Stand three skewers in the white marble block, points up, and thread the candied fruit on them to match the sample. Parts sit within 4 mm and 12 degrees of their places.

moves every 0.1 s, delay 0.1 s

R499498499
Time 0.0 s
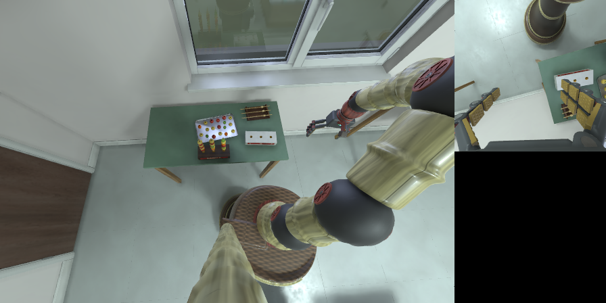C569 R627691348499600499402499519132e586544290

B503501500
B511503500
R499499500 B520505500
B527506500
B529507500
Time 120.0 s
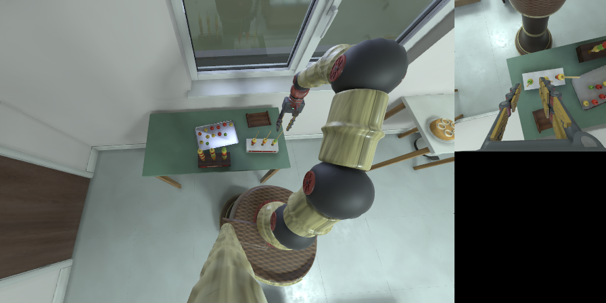C569 R583701368496596473401500513043e570559315

R471494526501506500500
R462501530503510500500
R456507530504514499500
R451512528505517499500
R449516525505519499500
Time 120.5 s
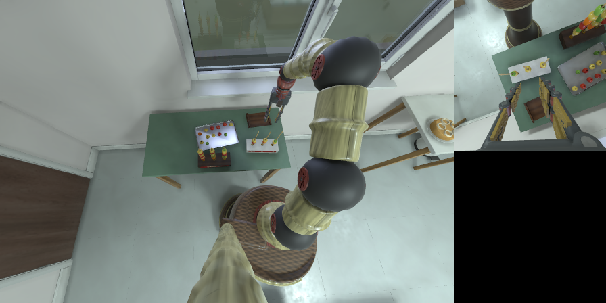C569 R566701381494597477404501529043e563562319

R449519521505520499500
R449522518506520499500
R448524515506519499500
R448525511505519498500
R448526508505520498500
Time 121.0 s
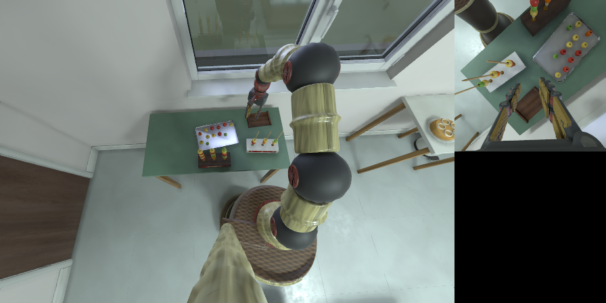C569 R540712392492599487419501559043e551568326

R449528505505520498500
R450530501505519498500
R451532499505519497500
R452532496504519497500
R454532494503518497500
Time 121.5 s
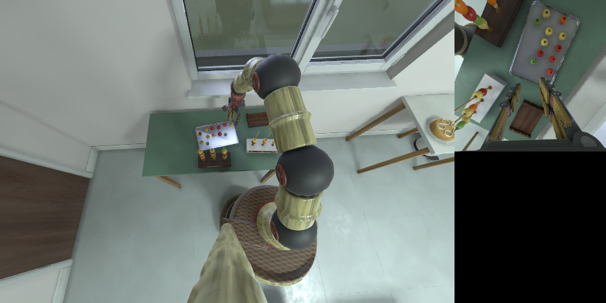C569 R515728394496600496444501583043e536578330

R459532492503515498500
R464532491503511498500
R471529491502507499500
R477526492501504500500
R486521494
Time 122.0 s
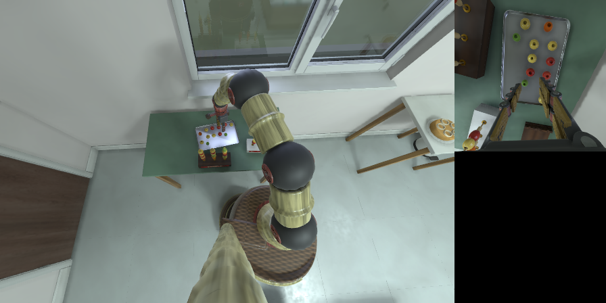C569 R497744391500600499462501593043e521590332

R493517496501501501500
R498510497
R500504498
hold
R501498499500500500500
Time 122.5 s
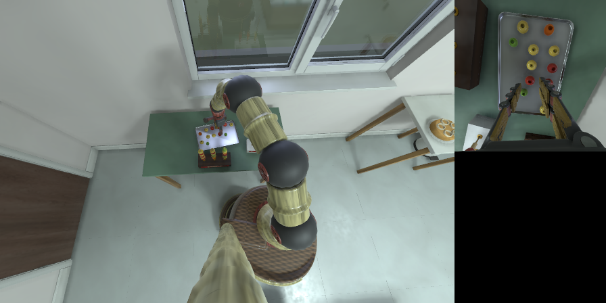C569 R493751390500600500464500593043e518596333

hold
hold
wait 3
R501501498
R501504498
R502512499
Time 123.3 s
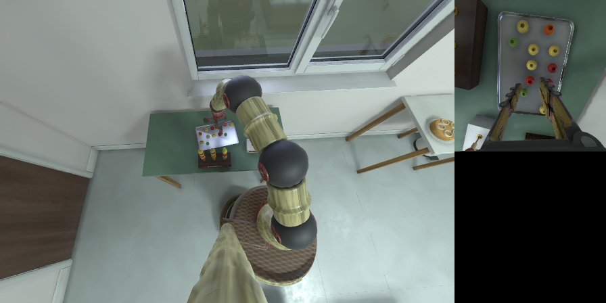C569 R493752390500600500464500593043e518596333

R502518499
R502523498
R501522499
R501517499
R501512499501500500482
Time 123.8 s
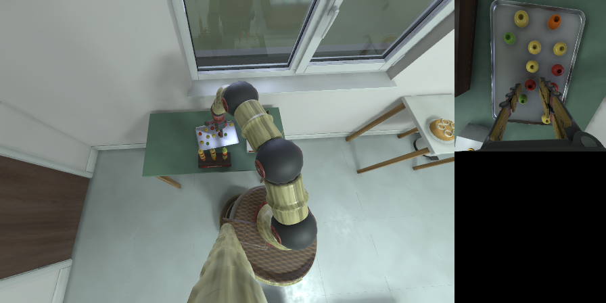C569 R494762390500600499464501593043e517604336

R500505499
R500502498
hold
hold
hold
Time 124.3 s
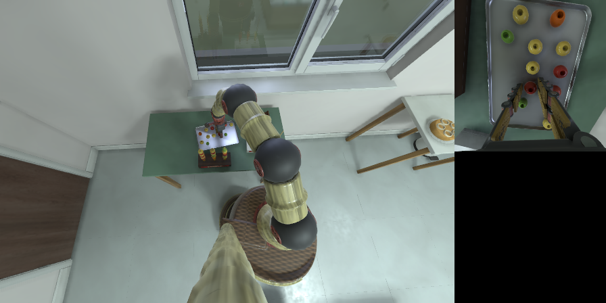C569 R494765390500600500464500593033e516608337

hold
hold
R501498499500500500496
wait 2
R501495499
R501490499
R501480499
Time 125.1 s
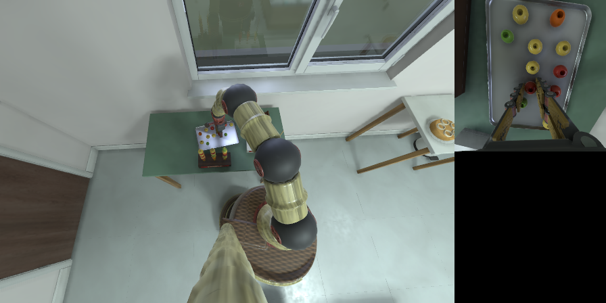C569 R494765390500600500464500593027e516607336

R503471498
R508461496500498500500
R515455494499495500500
R522450492499490500500
R527449491499486500500
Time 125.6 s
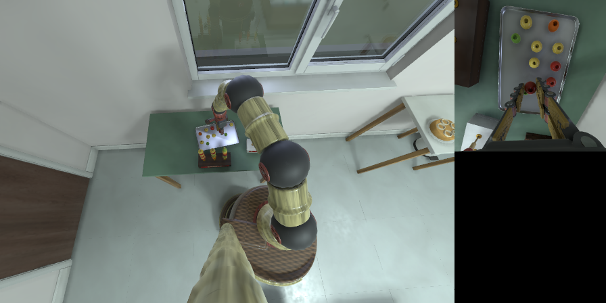C569 R497750389500600501461499592027e520594332

R530450489500484499500
R532451488499484499500
R534452486499483499500
R536453486499483499500
R539456486499483499500
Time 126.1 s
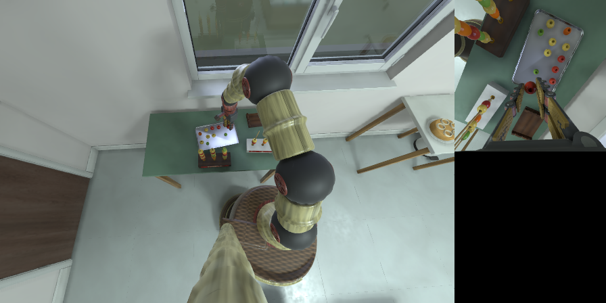C569 R511726384499600501438499578027e530572323

R541458485499483499500
R542461484499483499500
R542465484499484499500
R541471484499486499500
R539477484499488499500
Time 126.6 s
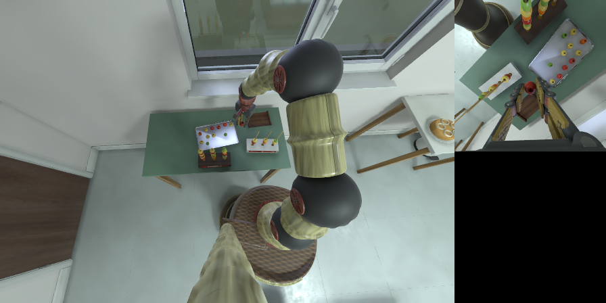C569 R530706377499600501418499557027e543556310

R536483485499491499500
R532488487500495499500
R525493490500497499500
R518496492
R511497495
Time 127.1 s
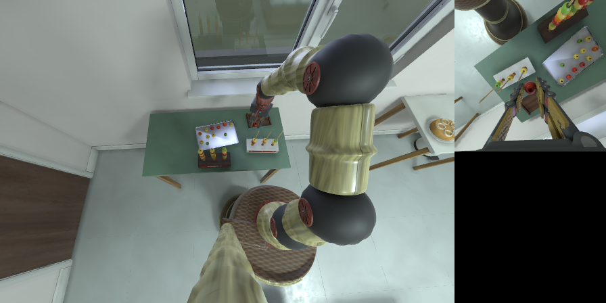C569 R546699370499600500411499545027e551549302

R506498497
hold
hold
hold
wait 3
R503499497
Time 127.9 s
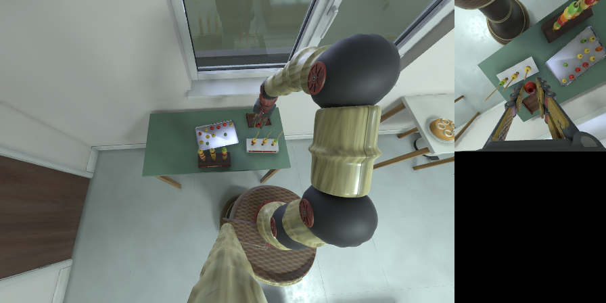C569 R549698369500600500411500545027e552548301

R505500494
R507504491
R508509489
R506513492
R504515496
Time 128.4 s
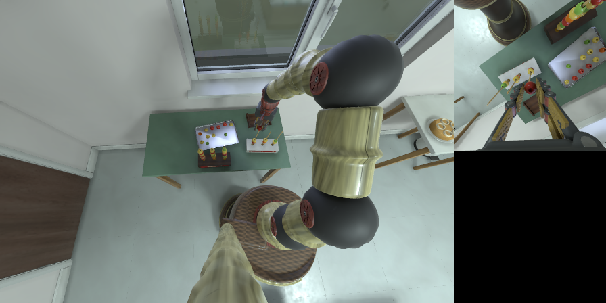C569 R552701366500600500411500545027e553549301

R502517498
R501521499
R499528499
R498535500
R498541499
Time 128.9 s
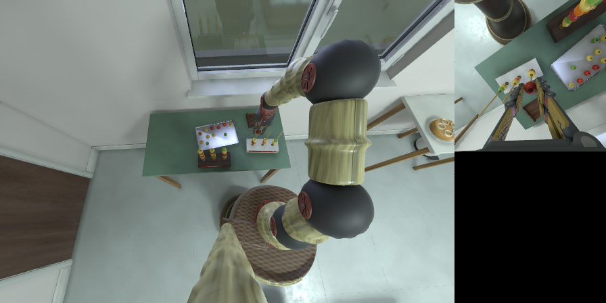C569 R552713366500600499411500545027e553555308

R498541500
R499536499
R500529499
R500520498
R500513498501500500513
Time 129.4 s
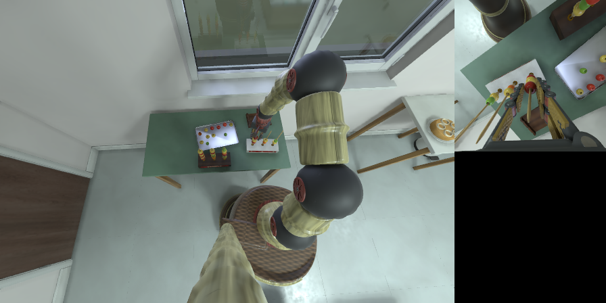C569 R551732366500600500411500545027e552568319

R501506499
R501502499
R501500499
hold
hold
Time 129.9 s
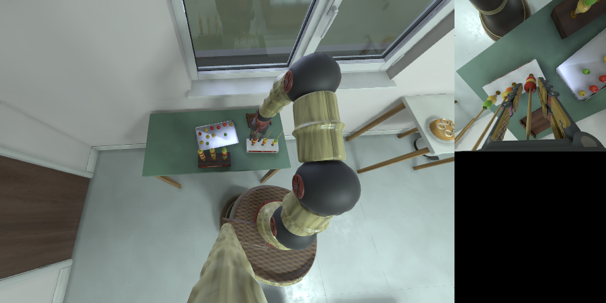C569 R551735366500600500411500545040e552571321

hold
hold
hold
R501495499
R501491499
R501481499
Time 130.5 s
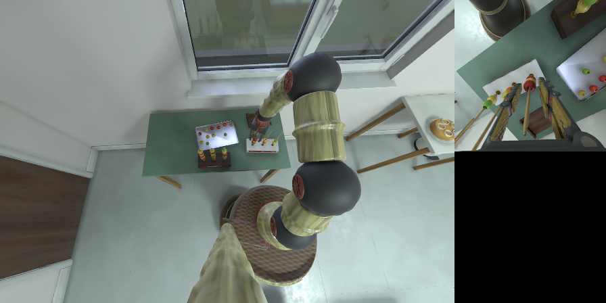C569 R551735366500600500411500545041e552571321

R500471498
R500458499
R501451498
R501448499
R501450499
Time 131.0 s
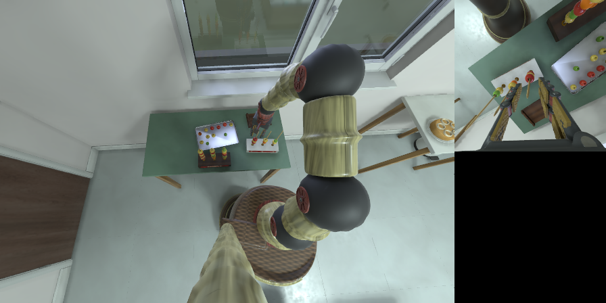C569 R551717366500600501411500545041e552559312

R499456501
R496464502499500500496
R488474505499499500500
R481483508499498500500
R472494513499496501500
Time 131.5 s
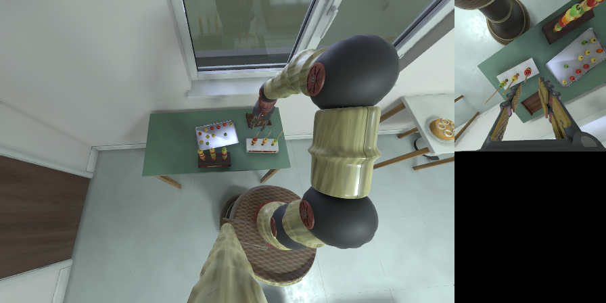C569 R547699368500600500410500544040e551549301

R465504517500494501500
R461516518500492501500
R459525519500491500500
R460532517500490500500
R463537516501489501500
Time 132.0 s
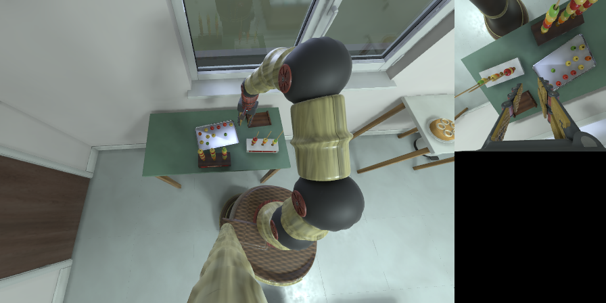C569 R529706377501600499405501532037e543555310

R466540515501489501500
R469542513501490501500
R471544513501490501500
R474546512501490501500
R478545510501491501500
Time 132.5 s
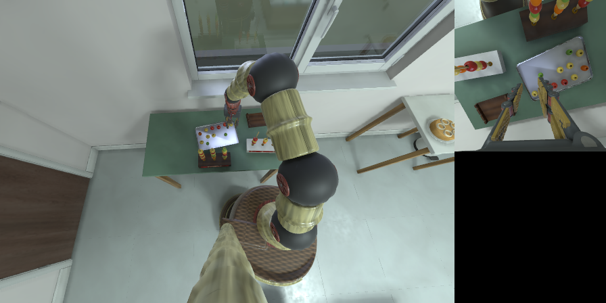C569 R513727385501600499401501515037e532572323

R482543508501492501500
R487537505501494501500
R491531503
R496522501502499501500
R499516500
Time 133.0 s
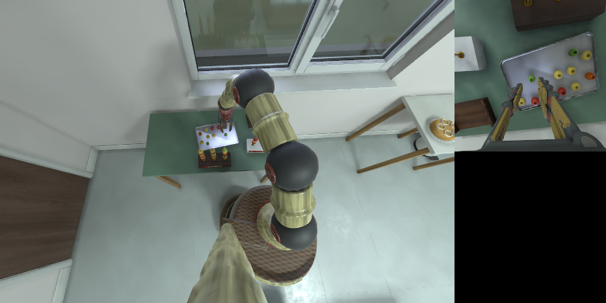C569 R505747389501600498400501505037e525590332

R500508499501499501500
R500504499
hold
hold
hold
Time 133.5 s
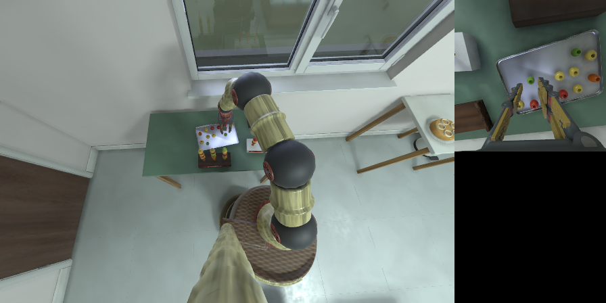C569 R504751389500600499400500504036e524594334

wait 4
R501500499
R501504499
R500511499
R500518499
R500522498
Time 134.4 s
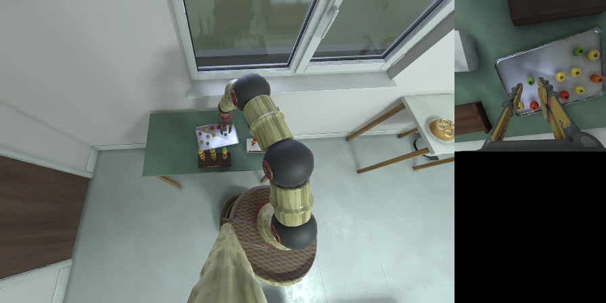C569 R504755389500600499400500504037e523596335

R500522498
R500517499
R501511499501500500482
R501505499
hold
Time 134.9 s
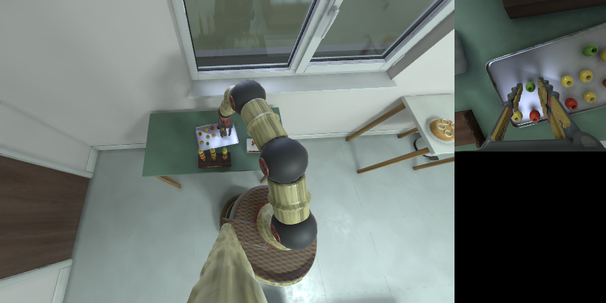C569 R504764389500600500400500504037e522605337

R500499499
hold
hold
hold
hold
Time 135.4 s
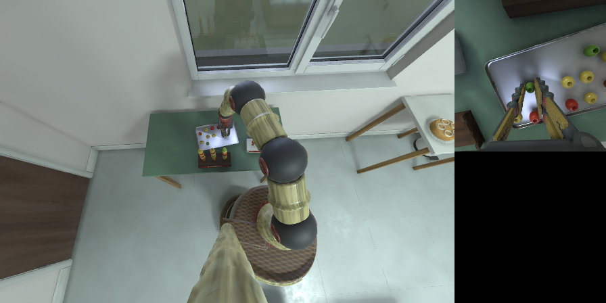C569 R504765389500600500400500504021e522605337

R501498499500500500497
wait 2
R501495499
R501491499
R501481499
R502472498
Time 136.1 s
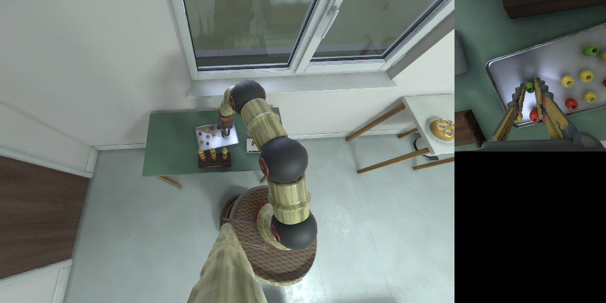C569 R504764389500600500400500504021e522604337

R506460497
R511452495
R517447494
R521446493
R524447492
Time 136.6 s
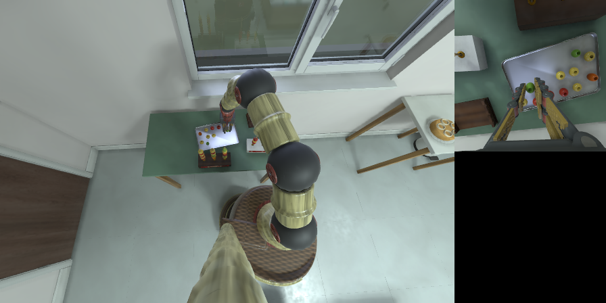C569 R508744388500600501400500504021e527587331

R525448492
R529450490
R532452489
R535455487
R538458487
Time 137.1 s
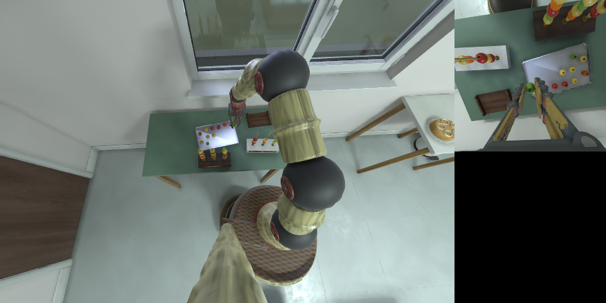C569 R521719383500600501400500503021e537567320

R542462485
R546466484
R549473483
R551479482
R552486482
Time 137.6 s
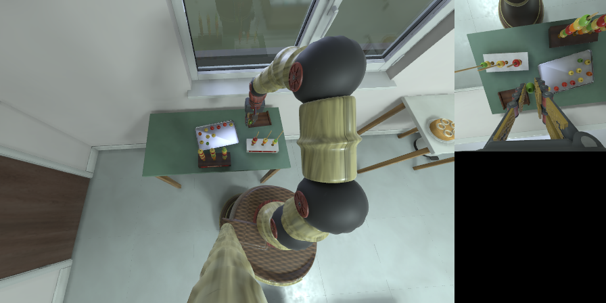C569 R541702377499600501400499504021e548553307

R550491483
R543496485
R535498487
R526499490
R518498493
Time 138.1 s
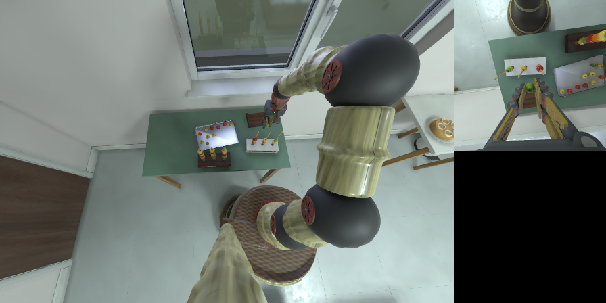C569 R563698369499600500400499504021e558548301

R511498495
R506498497
hold
hold
hold
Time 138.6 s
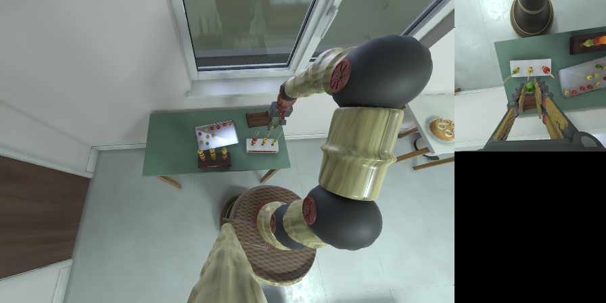C569 R568698367500600500400500504021e560548300

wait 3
R502500497
R504503496
R505509495
R505515496
R503518497
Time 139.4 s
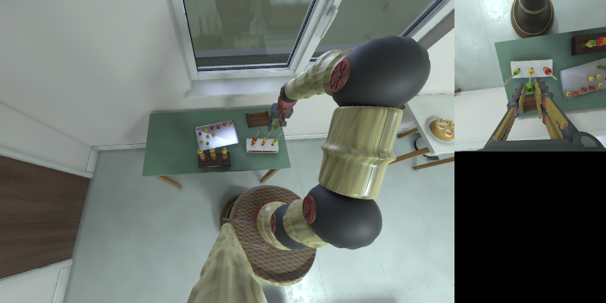C569 R569701366500600500400500504021e561549301

R501519498
R499525498
R499532498
R497540499
R497543500
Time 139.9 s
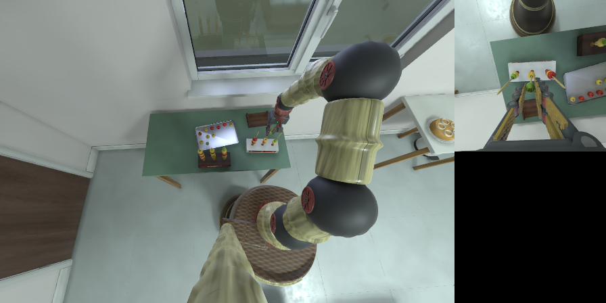C569 R569715366500600499400500504021e562556308

R497540499
R499533499
R500523499
R501515498501500500522
R501508498
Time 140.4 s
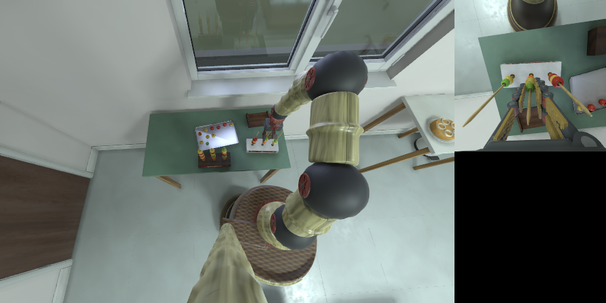C569 R568732366500600499400500504021e563568319

R501503499
hold
hold
hold
hold
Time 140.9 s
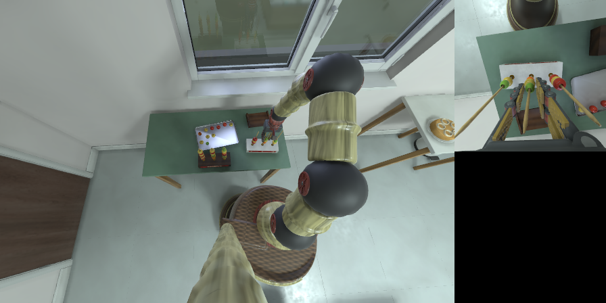C569 R568734366500600500400500504032e563570320

hold
hold
R500495499
R500490499
R501480499
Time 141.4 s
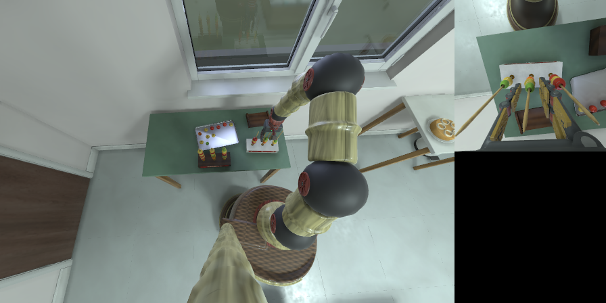C569 R568733366500600500400500504043e563570320

R501470498
R501457498
R501449498
R501448499
R500453500
